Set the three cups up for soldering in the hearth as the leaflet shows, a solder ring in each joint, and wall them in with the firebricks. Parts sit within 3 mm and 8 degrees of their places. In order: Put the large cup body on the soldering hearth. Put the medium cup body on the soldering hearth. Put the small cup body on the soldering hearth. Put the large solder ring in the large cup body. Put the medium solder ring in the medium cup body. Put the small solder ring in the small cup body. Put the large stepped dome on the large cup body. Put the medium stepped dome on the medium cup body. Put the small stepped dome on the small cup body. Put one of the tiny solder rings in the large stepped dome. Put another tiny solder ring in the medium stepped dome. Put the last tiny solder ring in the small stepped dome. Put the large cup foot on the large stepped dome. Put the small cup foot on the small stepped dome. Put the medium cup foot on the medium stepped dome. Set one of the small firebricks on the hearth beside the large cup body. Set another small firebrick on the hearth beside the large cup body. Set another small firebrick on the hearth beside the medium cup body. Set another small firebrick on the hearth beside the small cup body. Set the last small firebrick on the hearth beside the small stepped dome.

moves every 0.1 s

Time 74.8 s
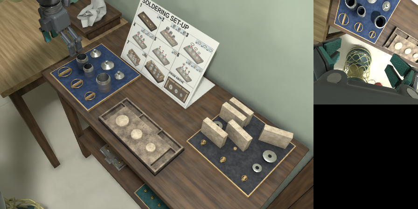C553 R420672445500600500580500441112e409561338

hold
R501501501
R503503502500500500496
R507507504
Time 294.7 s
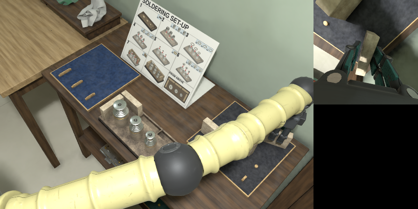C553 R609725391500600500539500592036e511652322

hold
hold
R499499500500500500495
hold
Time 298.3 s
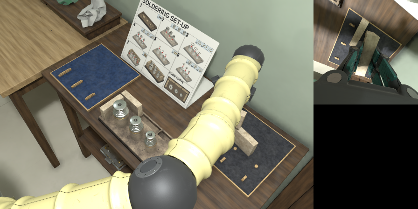C553 R563701398500600500555500584023e502620297

R454502509500508501500
R456501508500508501500
R456499506500507500500
R455498505500506500500e492488494
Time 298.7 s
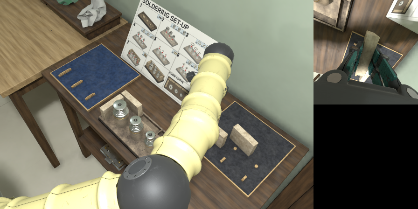C553 R543702402501600500564499577023e498613294

R453498506500506501500
R453499507500506501500
R454499507499505501500e492486502
R454499507500504501500
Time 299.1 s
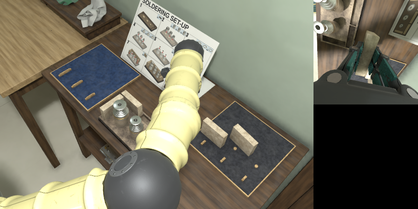C553 R523701404500600500571500571023e494607293

R457500508500503500500
R459501508500502500500e492489507
R460503510
R463508509
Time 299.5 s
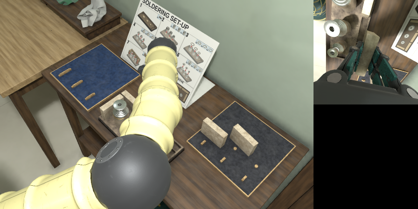C553 R502703408501600500573499569023e491602296

R470515507500500501500
R478521504e501503510
R487523501
R494521500
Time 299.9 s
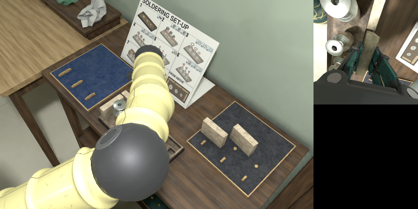C553 R494712410500600500573500568023e490602301

R497518500
R499515500
R500511499
R500508499
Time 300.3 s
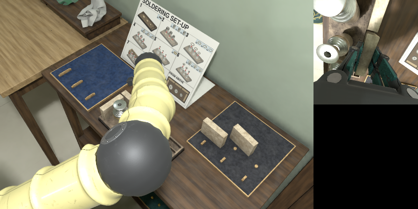C553 R494719409500600500573500568023e491603304

R500506499
R500504500
R499502500e502503500
hold
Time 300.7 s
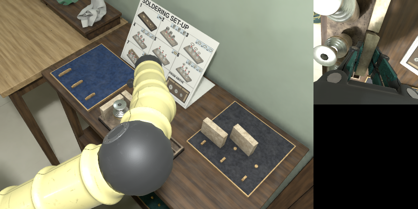C553 R493721409500600500573500568023e492604304

hold
hold
R499500500
R499501500
R499502500
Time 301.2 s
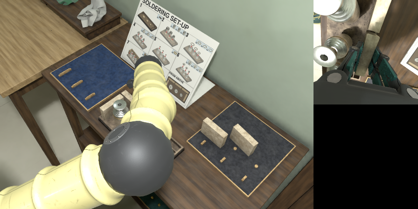C553 R493721409500600500573500568023e492605304

R499501500
R499500500
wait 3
R499500500
R499502500
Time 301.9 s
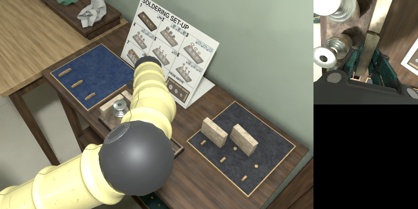C553 R493722409500600500573500568023e492605304

R499503500
R499504500
R500506500
R500506500
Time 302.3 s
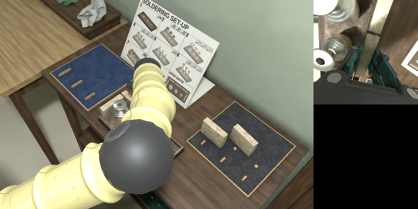C553 R493724409500600500573500569023e492605305

R500505500
R499504500
R499503500
R499502500
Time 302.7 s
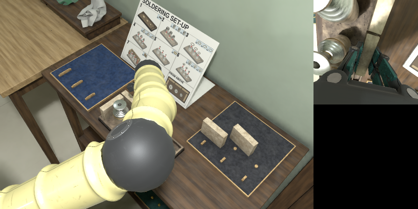C553 R493726409500600500573500569023e493606306

R499501500500501500500
hold
hold
R499501500
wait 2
R499502500499500500515
R499502500499500500512
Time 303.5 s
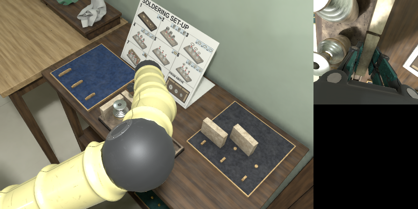C553 R493726409500600500573500569025e493606306

hold
R499499500500501500500
hold
hold
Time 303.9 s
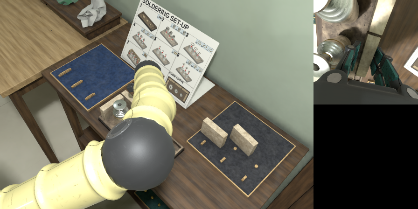C553 R493726409500600500573500568036e493606307

hold
hold
R500496500
R499492500
R499488500
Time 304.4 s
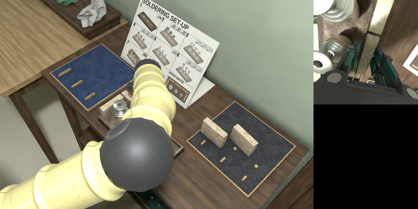C553 R493724409500600500573500568036e492605306

R499484500e499498492
R500481500
R502479500
R504476500
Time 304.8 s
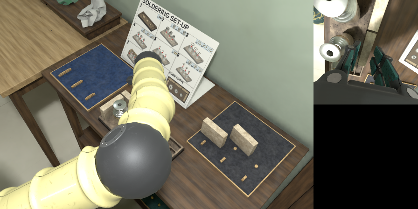C553 R494715409500600500573500568036e491603303

R509475498
R522483494
R535494491e508510486
R541500490500501500500
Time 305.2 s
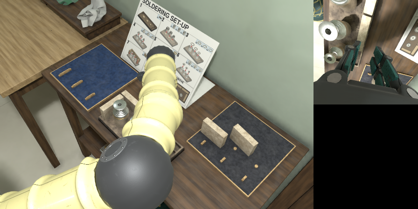C553 R505709406500600500574500568036e492604297

R543500490500502500500
R543498489500502499500e509512491
R543499489500502499500
R544500488500503500500
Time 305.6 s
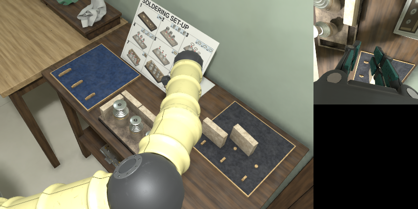C553 R525709401499600500576500565036e496609292

R543500489500503500500
R542499489500503499500e507511497
R542498489499503499500
R543499488500503499500
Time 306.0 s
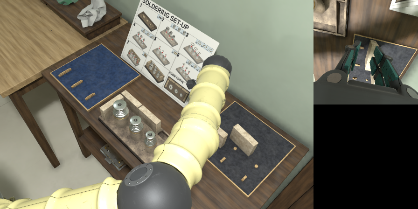C553 R542709397499600500578501562036e499614291

R544499488500503499500e507512500
R543499489500502499500
R542499491500502499500
R541501491
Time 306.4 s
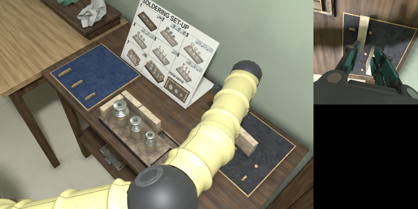C553 R564709391499600500581501559036e502620292

R538503491e507514507
R531507491
R524511493
R515511496
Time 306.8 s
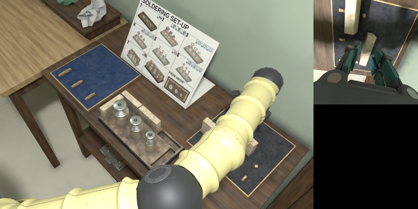C553 R577713388499600500581501559036e505626296

R507509498
R503506499
R501504500
R500502500
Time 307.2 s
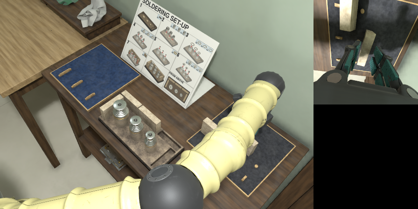C553 R579716387500600500581500559036e506627297

hold
hold
R499502500
R499505500
R499507499
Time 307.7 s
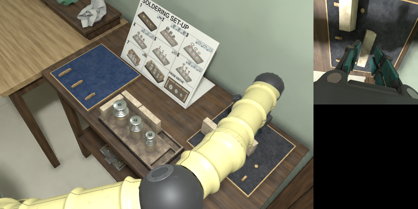C553 R579717387500600500581500559036e506628297

R499509499
R499510500
R499511500
R499510500
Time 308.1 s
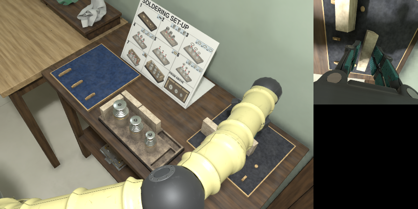C553 R579722387500600500581500559036e507629297

R499507501500501500500
R499505501e502505500
R499504501
R499502500
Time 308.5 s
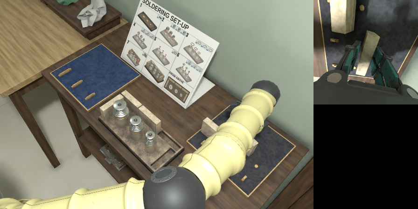C553 R579725387500600500581500558036e507631297

hold
hold
R499499500
R499500500500500500495
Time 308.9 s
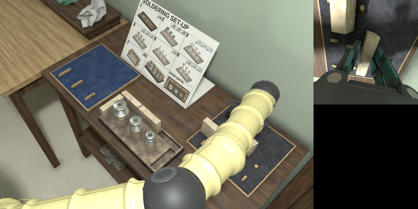C553 R578725387500600500581500558036e507631297

hold
R499499500
hold
R499499500500500500495
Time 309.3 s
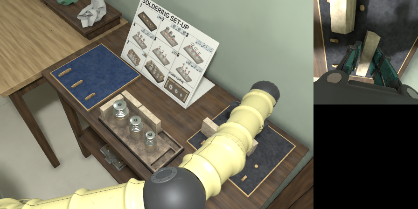C553 R578725387500600500581500558031e507631297

hold
R500499500500500500487
hold
hold
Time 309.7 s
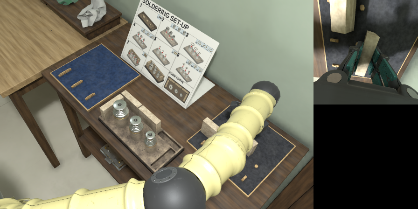C553 R578725387499600500581500558024e507631297

R499499501
hold
hold
R499499500
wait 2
R500497500
R500495500
R500491501
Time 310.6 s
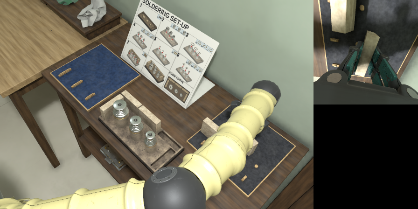C553 R579724387499600500581500558024e507631297

R500487501
R500483500
R500480498
R499476498
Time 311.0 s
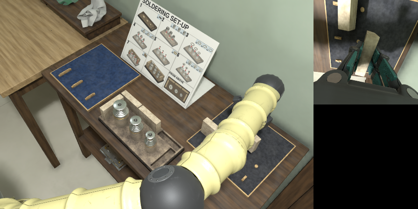C553 R579716387500600500581500558024e506628296

R498473500
R493470501e495489494
R486468501500499500500
R472475501500498500500
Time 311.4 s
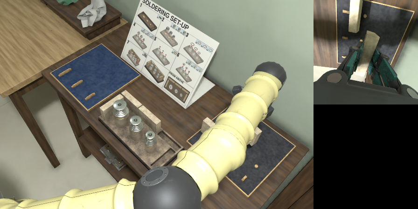C553 R575704387500600501581500559024e504623293

R459483502499498500500
R455490504499497500500e492486483
R455495506500496500500
R455499505500496501500
